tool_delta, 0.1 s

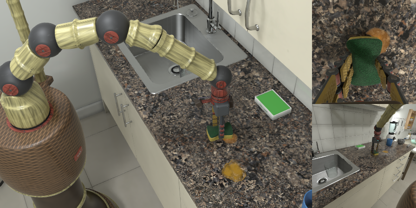R 141 1311 1123, 1 100 0, 13 0 -99, 44. Camera 2252, -6 71 70, 100 8 0

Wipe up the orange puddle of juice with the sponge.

R503537503500500500498
